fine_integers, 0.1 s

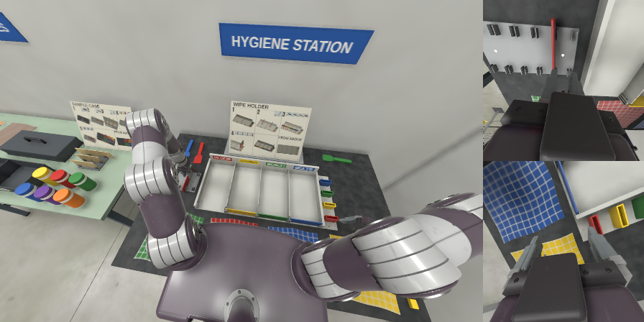R 229 -396 134, 9 42 -90, 98 -21 0, 92. L 415 377 102, -1 -1 -100, -11 -99 1, 25. Base. Camera 14 11 873, 57 9 -82, 16 -99 0
22917,-39603,13423,-21916,-17748,-4913,9153,41542,37652,10192,31223,-1784,-166,2464,0,0,0

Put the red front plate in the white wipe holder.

22924,-39584,13422,-21917,-17751,-4906,9153,42515,39802,8973,31383,-248,-65,2464,-2,12,-1
